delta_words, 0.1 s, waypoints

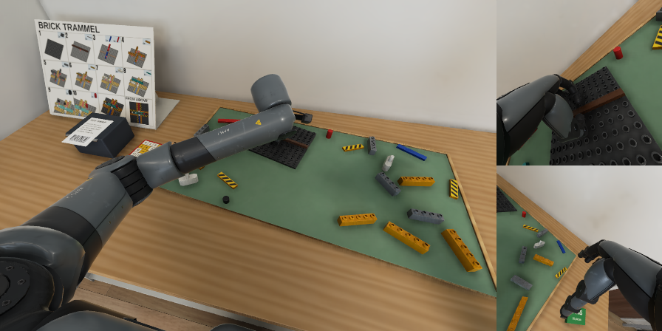R 495 244 243, 0 100 0, 24 0 97, 96, tips 17 -13 122, 29 106 123, 6 107 125, -18 107 121. L 99 434 525, 0 100 1, -34 1 -94, 10, tips 17 -28 107, 26 -65 109, 6 -44 75, -13 -40 67. Base. Camera 456, 0 73 68, 100 0 0

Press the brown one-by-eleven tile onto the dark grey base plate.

R right 0t500500500 L left 1 down 3 tipaway 1 open 1t500500500i500500500m500500499r500500499 B500500501
